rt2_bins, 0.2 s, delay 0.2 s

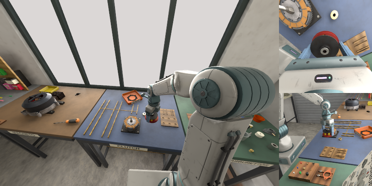R 447 81 93, 0 0 -100, 82 -57 0, 90. Base. Camera 11 153 618, 80 3 -60, 4 -100 0

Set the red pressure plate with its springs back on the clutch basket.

0 124 158 133 128 128 128 56 128 128 128
